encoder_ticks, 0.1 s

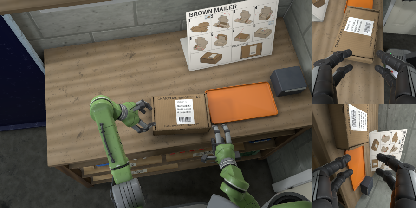R joints -30 -55 45 134 -6 -86 54, 420 -143 992, 86 -7 -50, 50 -4 86, 53, tips 18 -34 146, 18 34 147, -18 34 147, -18 -34 146. L joints 10 -7 94 24 96 -141 62, 534 121 979, 5 -63 -78, -100 -7 0, 49, tips 19 33 147, 18 -33 147, -18 -33 146, -18 33 147. Torso joints 659. Base. Camera 104 146 2204, 37 -5 -93, -15 -99 -1
1706,1423,2557,3578,1980,1072,2668,53,18,-34,146,18,34,147,-18,34,147,-18,-34,146,2167,1965,3114,2317,3141,449,2758,49,19,33,147,18,-33,147,-18,-33,146,-18,33,147,659,0,0,2048

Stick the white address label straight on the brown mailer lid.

1706,1423,2557,3578,1979,1073,2669,53,18,-35,147,18,34,147,-18,35,147,-18,-34,146,2212,1978,3127,2284,3171,421,2757,50,19,33,147,18,-33,147,-18,-33,146,-18,34,147,659,0,0,2048
